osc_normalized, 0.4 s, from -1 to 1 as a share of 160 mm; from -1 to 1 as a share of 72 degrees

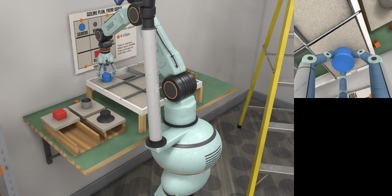R 542 -3 164, 0 0 -100, 85 52 0, 48, tips 0 -32 146, 28 16 146, -28 17 146. Base. Camera -815 957 891, 64 -61 -47, -69 -73 0

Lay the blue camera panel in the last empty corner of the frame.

[-0.002, 0.003, -0.085, 0.000, 0.000, -0.003, 0.53, 0.000, 0.000, 0.000, -0.003, 0.006, 0.000, 0.000, 0.000, 0.000, 0.000, 0.000, 0.000]
